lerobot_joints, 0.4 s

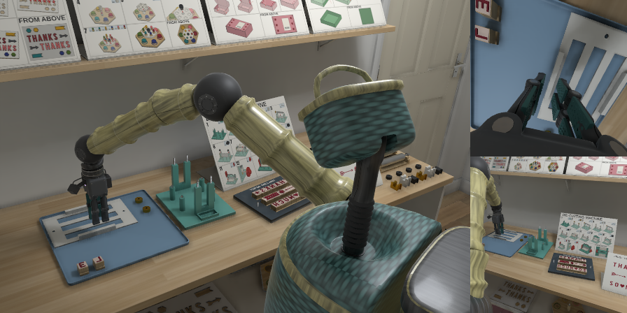R joints 129 -14 9 72 2 -57 121, 883 25 80, -1 1 -100, 96 -27 -2, 24. Torso joints 528. Camera -225 672 914, 58 -68 -45, -75 -66 3
{"j1.pos": 129.4, "j2.pos": -13.8, "j3.pos": 9.4, "j4.pos": 71.7, "j5.pos": 2.2, "j6.pos": -57.0, "j7.pos": 121.3, "grip.pos": 21, "t1.pos": 527.8}

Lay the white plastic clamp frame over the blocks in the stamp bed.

{"j1.pos": 127.1, "j2.pos": -13.6, "j3.pos": 10.2, "j4.pos": 69.8, "j5.pos": 0.1, "j6.pos": -56.4, "j7.pos": 122.8, "grip.pos": 21, "t1.pos": 526.7}
